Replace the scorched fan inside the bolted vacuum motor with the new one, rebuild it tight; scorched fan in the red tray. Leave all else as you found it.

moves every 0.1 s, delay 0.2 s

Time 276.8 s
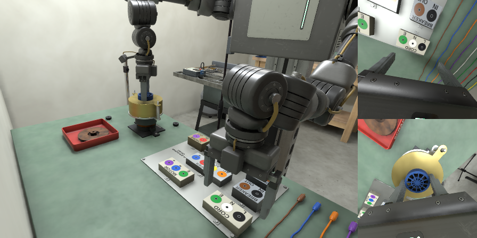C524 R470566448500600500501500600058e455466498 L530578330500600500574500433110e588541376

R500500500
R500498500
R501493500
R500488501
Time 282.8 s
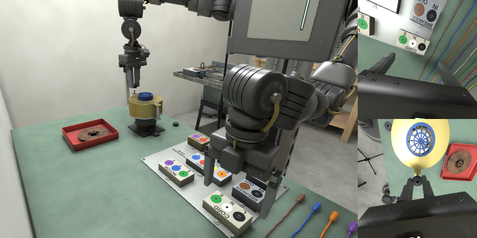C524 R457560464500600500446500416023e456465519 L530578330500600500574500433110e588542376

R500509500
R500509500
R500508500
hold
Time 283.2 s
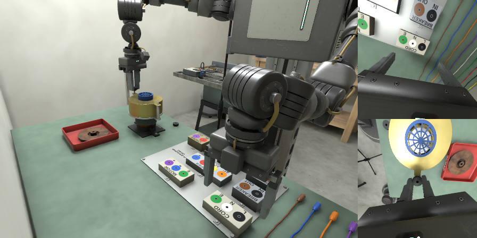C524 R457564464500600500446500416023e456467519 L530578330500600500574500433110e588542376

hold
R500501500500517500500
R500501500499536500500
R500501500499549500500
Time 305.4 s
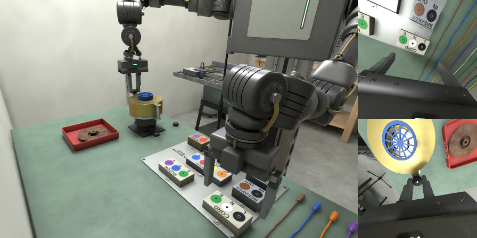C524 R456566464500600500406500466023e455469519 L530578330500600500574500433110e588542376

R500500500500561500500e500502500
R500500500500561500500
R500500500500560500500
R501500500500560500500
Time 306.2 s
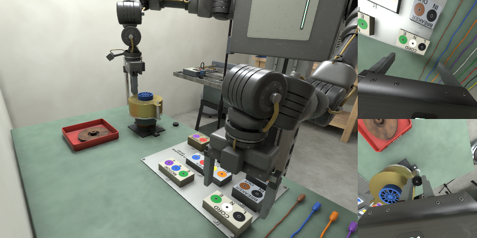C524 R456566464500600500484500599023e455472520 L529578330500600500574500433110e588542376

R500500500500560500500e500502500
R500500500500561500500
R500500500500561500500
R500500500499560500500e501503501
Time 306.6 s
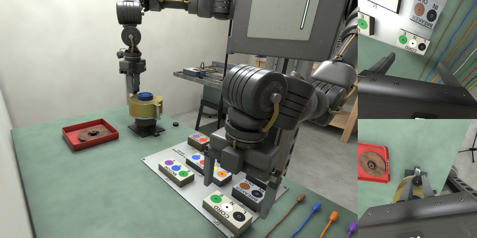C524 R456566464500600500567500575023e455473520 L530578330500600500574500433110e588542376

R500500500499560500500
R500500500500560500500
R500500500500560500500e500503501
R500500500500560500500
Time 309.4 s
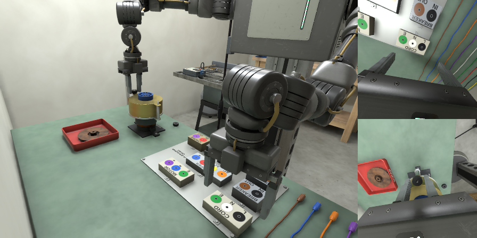C524 R457566464500600500560500580034e455474520 L530578330500600500574500433110e588542376

R501500500500445500500
R501500500500444500500
R500499500500445501500e500496500
R500499500500444500500
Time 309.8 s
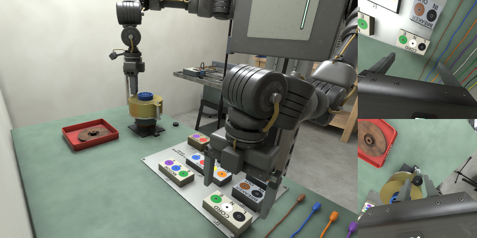C524 R457566464500600500482500598034e455472519 L530578330500600500574500433110e588542376

R500500500500444500500
R500500500500444500500e500495500
R500500501500444500500
R500499500500444500500
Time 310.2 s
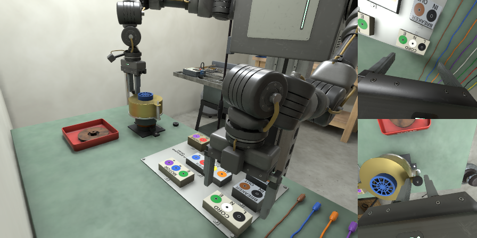C524 R457566464500600500416500554034e455471519 L530578330500600500574500433110e588542376

R501500500500445500500
R500500500500450500500e500495499
R500500500500458500500
R500500500500474500500
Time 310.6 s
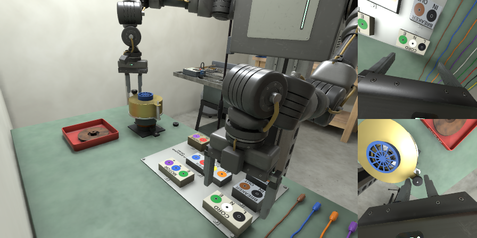C524 R457566465500600500402500479034e455469519 L529578330500600500574500433110e588542376

hold
hold
hold
R500499500500500500466
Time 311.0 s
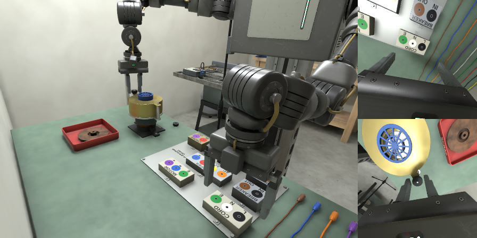C524 R457566465500600500410500457034e455469518 L530578330500600500574500433110e588541376

hold
hold
hold
hold
hold
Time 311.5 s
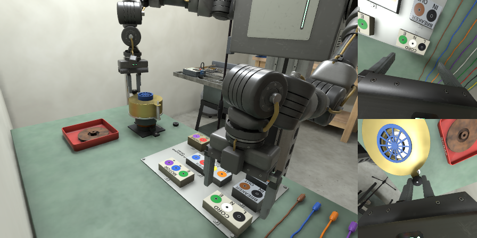C524 R456566464500600500410500457023e455469519 L530578330500600500574500433110e588541376

R500500500500510500500
R500500500500526500500
R500500500500541500500
R500500500500551500500e500502500
R500500500500555500500
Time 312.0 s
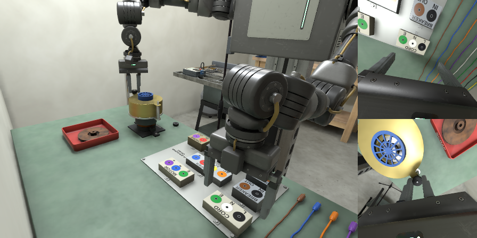C524 R456566464500600500401500490023e455470519 L530578330500600500574500433110e588541376

R500500500500557500500
R500500500500557500500e500503500
R500500500500557500500
R500500500500557500500
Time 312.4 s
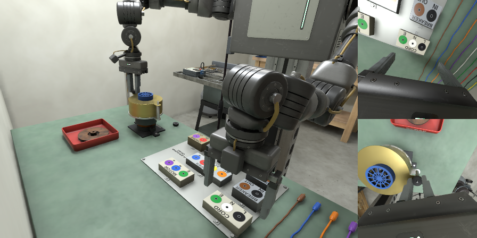C524 R456566464500600500425500566023e455471519 L530578330500600500574500433110e588542376

R500500500500557500500e500501500
R500500500500557500500
R500500500500557500500
R500500500500556500500
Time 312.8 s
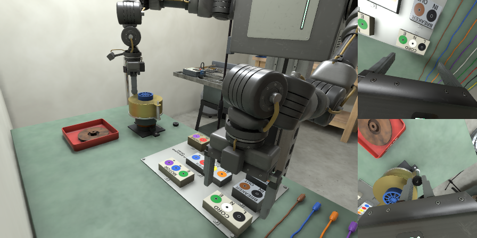C524 R456566464500600500499500600023e455472519 L530578330500600500574500433110e588542376

R500500500500557500500e500502501
R500500500500558500500
R500500500500557500500
R500500500500557500500
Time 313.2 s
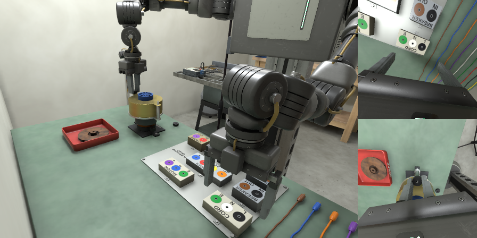C524 R456566464500600500573500569023e455473520 L530578330500600500574500433110e588542376

R500500500500557500500e500502501
R500500500500552500500
R500500500500545500500
R500500500500536500500
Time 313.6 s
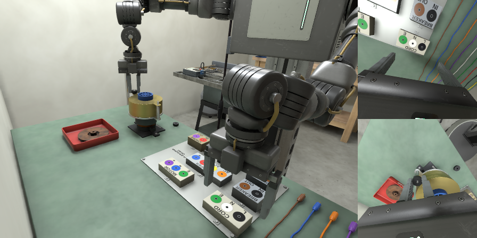C524 R456566464500600500600500495023e455475520 L530578330500600500574500433110e588542376

R500500500500527500500e500499500
R500500500500519501500
R500500500500513500500
R500500500500508500500
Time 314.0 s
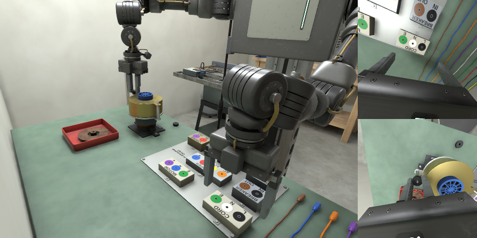C524 R456566464500600500589500454023e455475521 L530578330500600500574500433110e588542376

hold
hold
R500500500500500500519
hold
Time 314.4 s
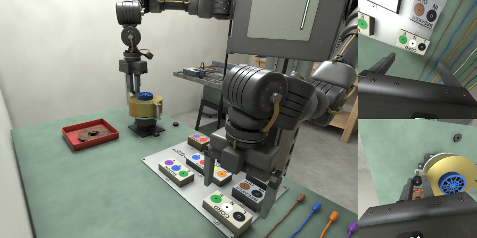C524 R456566464500600500585500448023e455475521 L530578330500600500574500433110e588542376

hold
hold
hold
hold
R501499500
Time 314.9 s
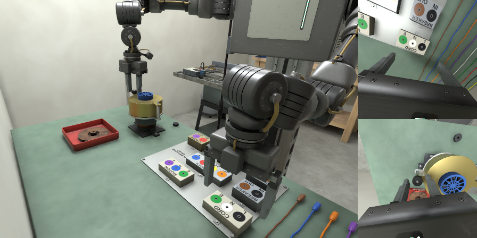C524 R456566464500600500585500448042e455475521 L530578330500600500574500433110e588542376

R501494500
R502488499500499501500e500489501
R510482498500494501500e501482497
R521478497500486500500e501476496
R535480494500472499500e501478489
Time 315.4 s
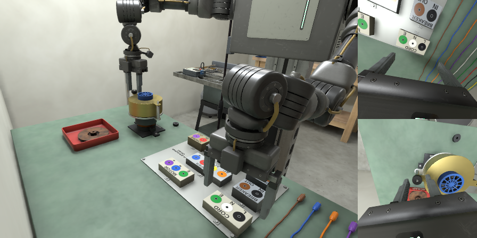C524 R457563464499600500586500449042e455471520 L529578330500600500574500433110e588542376

R546485491500459500500e499483482
R552495492501453500500e498493473
R551503491501450500500e497498466
R549514491500449499500e498506460
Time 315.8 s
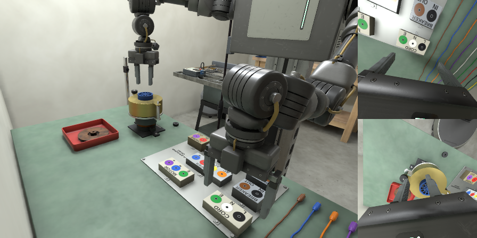C524 R473555462499600500600501493042e455464513 L530578330500600500574500433110e588542376

R546524492500449499500
R539534494500450500500
R530541495500453500500
R520545497500464499500
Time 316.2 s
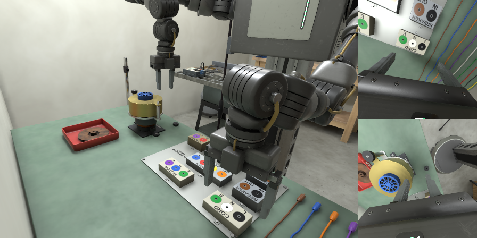C524 R493563459500600500578500563042e455471495 L530578330500600500574500433110e588541376

R511547498500475499500
R504542500500487500500
R501535501
R500526500
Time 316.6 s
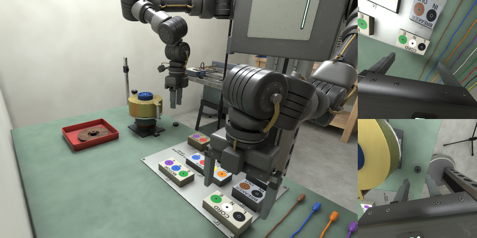C524 R501582457500600501539499592042e456488488 L530578330500600500574500433110e588541376

R500518500
R500509500
hold
R500500500
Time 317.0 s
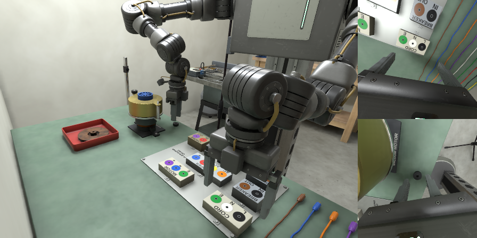C524 R501592457500600501538499592042e457495489 L530578330500600500574500433110e588541376

hold
R500501500
R501508500
R501515500
R500516500
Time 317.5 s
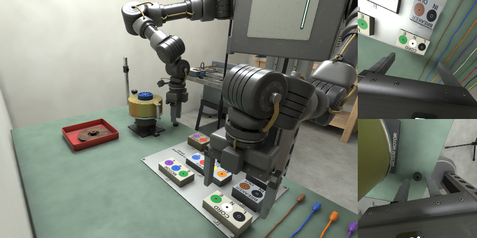C524 R501593457500600500538500592042e457496489 L530578330500600500574500433110e588541376

R499511500
R500506500
hold
hold
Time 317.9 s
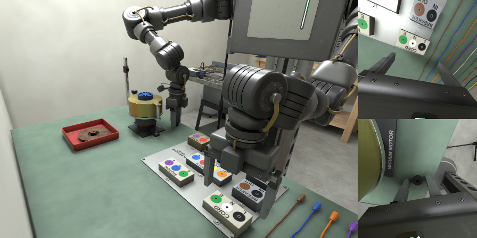C524 R501599457500600500538500592042e458500489 L529578330500600500574500433110e588541376

hold
R500500500500500500460
R500500500500500500460
R500500500500500500462
hold
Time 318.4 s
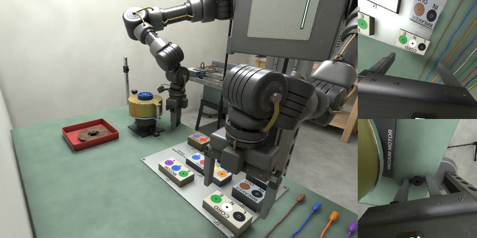C524 R501599457500600500538500592030e458500489 L530578330500600500574500433110e588541376

hold
hold
R500497500
R500493500
R501487500500499500500
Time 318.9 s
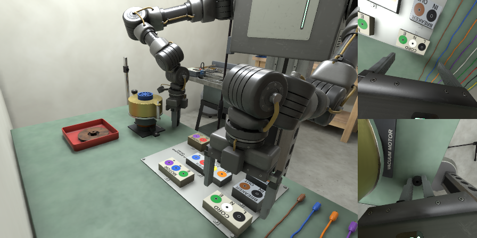C524 R501599457500600500538500592023e458499489 L530578330500600500574500433110e588541376

R501479500500496500500
R500474499500488500500
R499474498500476500500
R499474497500464500500
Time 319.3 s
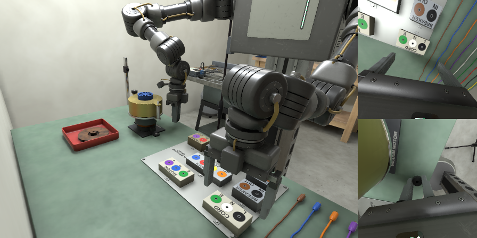C524 R501591457500600500531500595023e457494489 L530578330500600500574500433110e588541376

R498474496500455500500e499477495
R497474495500449500500e499476496
R496475494500447500500e499478499
R495475493500447500500e499479499 Le500499500
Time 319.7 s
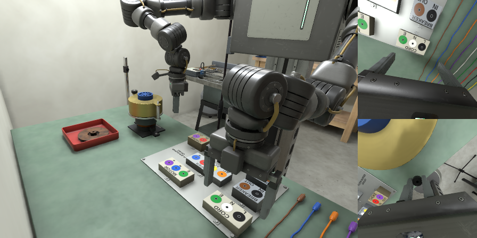C524 R500580456500600500470500595023e456485488 L530578330500600500574500433110e588542376

R494476492500447500500
R494477490500447500500
R493478488500447500500e502477496
R491479486500447501500e503471493
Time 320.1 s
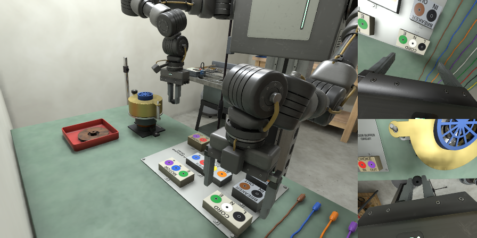C524 R498569452500600500411500546023e455476488 L530578330500600500574500433110e588542376

R490480484500447501500e503475494
R489482483500447500500e503482497
R488485483500448500500e502487498
R487487481500447500500e502489496
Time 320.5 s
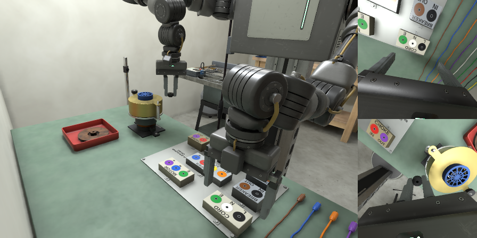C524 R494561446500600500404500471023e457466486 L530578330500600500574500433110e588542376

R486489480500446500500e504490492
R487494479500448500500
R486499478500451501500
R488504482500459501500
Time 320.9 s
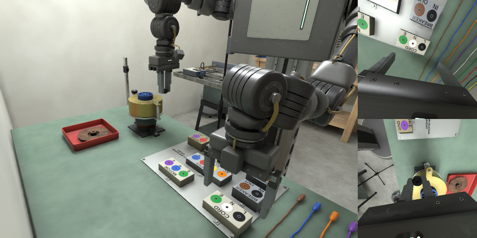C524 R488557437500600500451500413023e458462483 L530578330500600500574500433110e588542376

R492509488500471500500
R495509494500484500500
R498505498
R500501500499498500500
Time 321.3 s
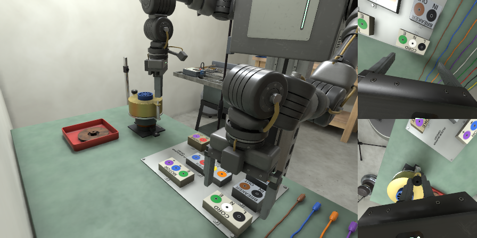C524 R484559431500600500494500400023e458464480 L529578330500600500574500433110e588542376

R501500500
R501500500500500500500
R501502500
R500505500
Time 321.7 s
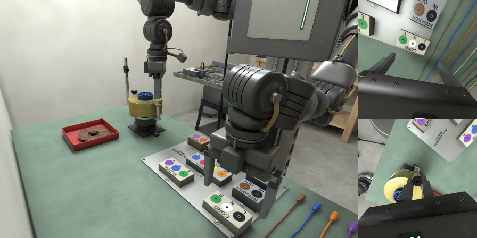C524 R484560431500600500496500400023e458464480 L530578330500600500574500433110e588542376

R500508500
R500509500
R500508500
R500508500
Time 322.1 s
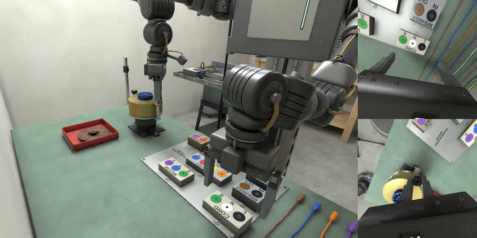C524 R484563431500600500495500400023e458466479 L530578330500600500574500433110e588542376

R500506500
hold
hold
R501501500500517500500
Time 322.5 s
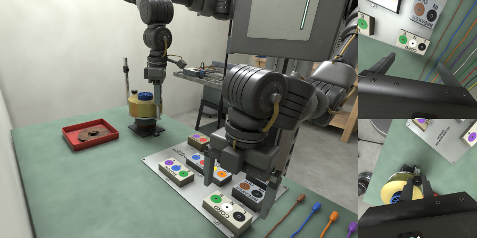C524 R484565431500600500495500400023e458468479 L530578330500600500574500433110e588542376

R501501500500536500500e499501501
R501501500500549500500
R501501500500555500500
R501501500500558500500
